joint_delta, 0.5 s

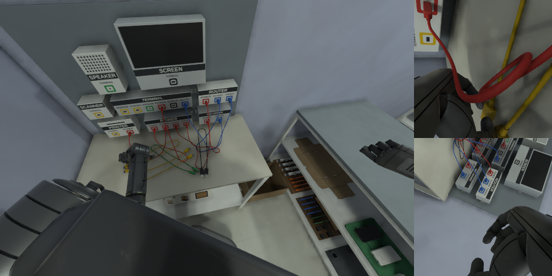R joints -18 65 25 118 99 -39 -103, 502 -360 1192, 90 -8 -42, 9 100 0, 13, tips 15 22 90, 15 57 91, 6 36 62, -8 34 55, -18 33 50. L joints -3 7 33 91 -37 -76 16, 288 546 857, -56 27 -79, -52 -85 8, 6, tips 14 -26 90, 16 -51 92, 6 -37 55, -8 -34 50, -18 -33 45. Torso joints 870. Base. Head 21 52. Camera 122 25 1533, 58 22 -79, 35 -94 0

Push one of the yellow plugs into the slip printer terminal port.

R500500500500500500500501t500500500m500500500r500500500l500500500 L484541494482564570438494t501496499i500504499m500499499r500499499l500499500 B500500500
